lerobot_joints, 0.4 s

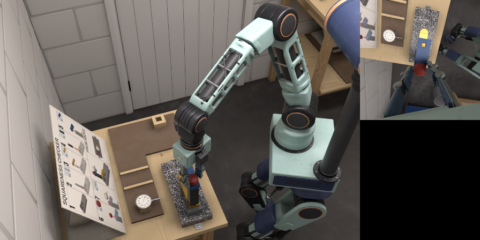R joints 9 17 59 107 -17 65 94, 350 273 224, 0 -2 -100, -61 -79 1, 43. Torso joints 370. Base. Camera 242 964 1295, 13 -64 -75, -99 -16 -3
{"j1.pos": 9.4, "j2.pos": 17.3, "j3.pos": 59.4, "j4.pos": 107.2, "j5.pos": -17.1, "j6.pos": 65.5, "j7.pos": 94.2, "grip.pos": 31, "t1.pos": 370.1, "forward.pos": 0.0, "left.pos": 0.0, "turn_left.pos": 0.0}

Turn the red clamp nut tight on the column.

{"j1.pos": 17.4, "j2.pos": 22.8, "j3.pos": 71.8, "j4.pos": 107.7, "j5.pos": -24.7, "j6.pos": 67.3, "j7.pos": 50.0, "grip.pos": 31, "t1.pos": 370.4, "forward.pos": 0.0, "left.pos": 0.0, "turn_left.pos": 0.0}
